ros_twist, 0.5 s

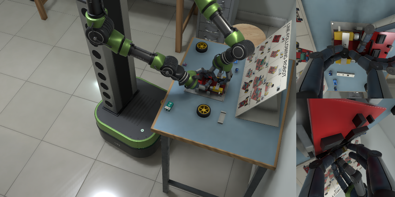R 495 -1 854, 43 79 -45, -66 61 44, 13, tips 0 -16 146, 12 14 147, -12 14 147. L 548 4 872, 0 0 -100, -99 -17 1, 13, tips 0 15 144, 12 -14 146, -12 -16 145. Base. Camera 863 -981 2059, -37 48 -80, 83 55 -5

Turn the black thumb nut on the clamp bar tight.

right_twist: {linear: {x: 0.005, y: -0.002, z: 0.012}, angular: {x: 0.00, y: -0.02, z: -0.01}}
right_gripper: {position: 0.018}
right_thumb: {thumb_x: 0.000, thumb_y: 0.002, thumb_z: -0.001}
right_index: {index_x: 0.000, index_y: 0.000, index_z: 0.000}
right_middle: {middle_x: 0.000, middle_y: 0.000, middle_z: 0.000}
left_twist: {linear: {x: 0.000, y: -0.002, z: 0.000}, angular: {x: 0.00, y: 0.00, z: 0.05}}
left_gripper: {position: 0.000}
left_thumb: {thumb_x: 0.000, thumb_y: 0.000, thumb_z: 0.000}
left_index: {index_x: 0.000, index_y: 0.000, index_z: 0.000}
left_middle: {middle_x: 0.000, middle_y: 0.000, middle_z: 0.000}
cmd_vel: {linear: {x: 0.000, y: 0.000}, angular: {z: 0.000}}
